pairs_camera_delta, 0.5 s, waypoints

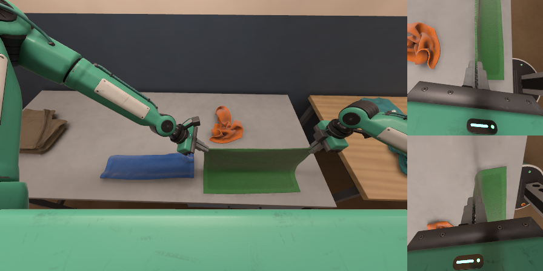R 446 58 627, -8 59 81, 0 81 -59, 3. L 6 54 625, 68 43 60, -10 86 -51, 3. Base. Head 0 54. Camera 1538, 0 -58 -81

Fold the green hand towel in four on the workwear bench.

R: position x=+0 y=-17 z=+48 rotation rx=+0.9 ry=+0.0 rz=+0.0 grip=-3 | L: position x=+1 y=-17 z=+48 rotation rx=+0.7 ry=+0.7 rz=+0.2 grip=-3 | base forward=+0 left=+0 turn_left=+0.0
